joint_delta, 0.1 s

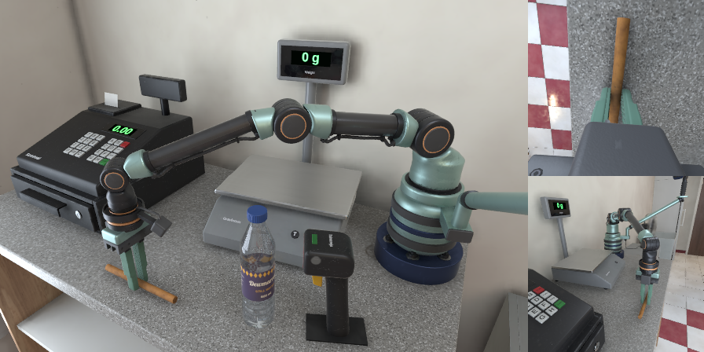R joints -22 76 33 70 38, 548 224 23, 1 0 -100, -28 -96 -1, 14. Camera 182 692 530, 20 -87 -46, -97 -23 0

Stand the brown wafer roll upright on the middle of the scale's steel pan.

R508397639453492499
